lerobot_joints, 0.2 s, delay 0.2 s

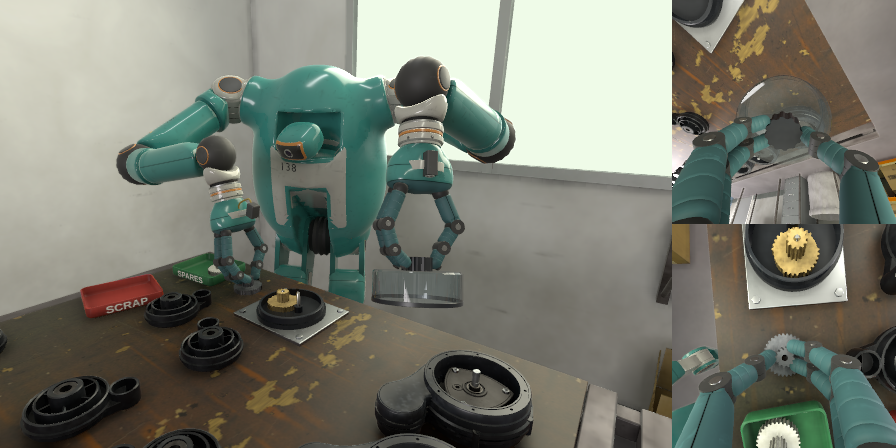R joints 58 38 -51 104 -120 82 -83, 454 -46 29, 16 27 -95, 86 -50 0, 12, tips 0 -17 145, 12 11 146, -12 13 146. L joints 67 47 -36 80 -125 93 143, 619 259 147, 35 2 -94, -30 95 -9, 29, tips 0 24 145, 12 -23 146, -12 -22 146. Torso joints 482. Base. Camera 1113 226 325, -95 -15 -27, -15 99 1
{"right_j1.pos": 57.6, "right_j2.pos": 37.5, "right_j3.pos": -51.2, "right_j4.pos": 104.3, "right_j5.pos": -120.1, "right_j6.pos": 82.4, "right_j7.pos": -82.8, "right_grip.pos": 10, "right_thumb_x.pos": 0.0, "right_thumb_y.pos": -16.8, "right_thumb_z.pos": 145.3, "right_index_x.pos": 11.5, "right_index_y.pos": 11.3, "right_index_z.pos": 146.2, "right_middle_x.pos": -11.5, "right_middle_y.pos": 13.3, "right_middle_z.pos": 145.8, "left_j1.pos": 67.0, "left_j2.pos": 46.6, "left_j3.pos": -35.7, "left_j4.pos": 80.3, "left_j5.pos": -124.8, "left_j6.pos": 92.6, "left_j7.pos": 142.9, "left_grip.pos": 23, "left_thumb_x.pos": 0.0, "left_thumb_y.pos": 24.2, "left_thumb_z.pos": 145.0, "left_index_x.pos": 11.5, "left_index_y.pos": -22.9, "left_index_z.pos": 146.2, "left_middle_x.pos": -11.5, "left_middle_y.pos": -21.6, "left_middle_z.pos": 146.0, "t1.pos": 482.3, "forward.pos": 0.0, "left.pos": 0.0, "turn_left.pos": 0.0}

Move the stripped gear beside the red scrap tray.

{"right_j1.pos": 62.6, "right_j2.pos": 36.9, "right_j3.pos": -49.5, "right_j4.pos": 103.8, "right_j5.pos": -116.0, "right_j6.pos": 86.1, "right_j7.pos": -82.1, "right_grip.pos": 30, "right_thumb_x.pos": 0.0, "right_thumb_y.pos": -28.1, "right_thumb_z.pos": 145.1, "right_index_x.pos": 11.5, "right_index_y.pos": 27.3, "right_index_z.pos": 146.1, "right_middle_x.pos": -11.5, "right_middle_y.pos": 27.4, "right_middle_z.pos": 146.1, "left_j1.pos": 67.0, "left_j2.pos": 46.6, "left_j3.pos": -35.7, "left_j4.pos": 80.3, "left_j5.pos": -124.8, "left_j6.pos": 92.6, "left_j7.pos": 142.9, "left_grip.pos": 12, "left_thumb_x.pos": 0.0, "left_thumb_y.pos": -2.8, "left_thumb_z.pos": 133.8, "left_index_x.pos": 11.5, "left_index_y.pos": -2.7, "left_index_z.pos": 138.4, "left_middle_x.pos": -11.5, "left_middle_y.pos": -1.7, "left_middle_z.pos": 138.5, "t1.pos": 482.4, "forward.pos": 0.0, "left.pos": 0.0, "turn_left.pos": 0.0}
